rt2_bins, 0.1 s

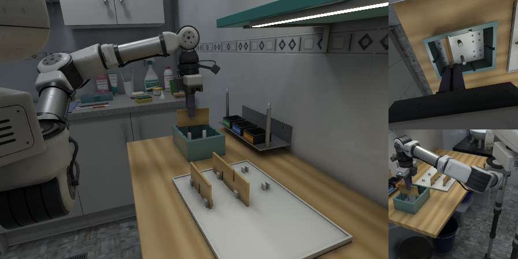R 708 27 118, -1 0 -100, -55 -84 1, 4. Camera 130 -430 317, 75 58 -33, 60 -80 -5

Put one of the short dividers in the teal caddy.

0 128 128 127 130 131 128 255
